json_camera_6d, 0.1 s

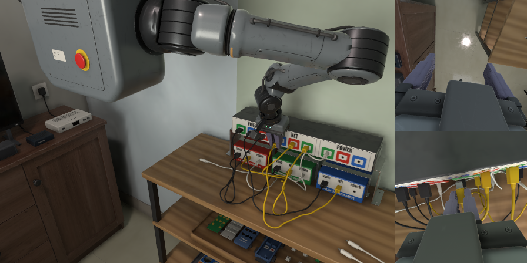R 270 37 1075, 29 65 70, 80 24 -55, 14. L -308 -276 1309, 5 89 46, 80 25 -55, 94. Base. Camera 704, -5 -89 -46
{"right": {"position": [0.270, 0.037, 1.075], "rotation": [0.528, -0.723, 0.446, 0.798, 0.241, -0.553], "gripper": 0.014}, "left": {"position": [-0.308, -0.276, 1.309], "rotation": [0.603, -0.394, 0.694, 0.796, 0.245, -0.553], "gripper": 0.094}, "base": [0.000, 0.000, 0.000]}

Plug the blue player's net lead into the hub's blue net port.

{"right": {"position": [0.276, 0.034, 1.080], "rotation": [0.533, -0.719, 0.446, 0.798, 0.251, -0.548], "gripper": 0.000}, "left": {"position": [-0.308, -0.276, 1.309], "rotation": [0.603, -0.394, 0.694, 0.796, 0.245, -0.553], "gripper": 0.094}, "base": [0.000, 0.000, 0.000]}
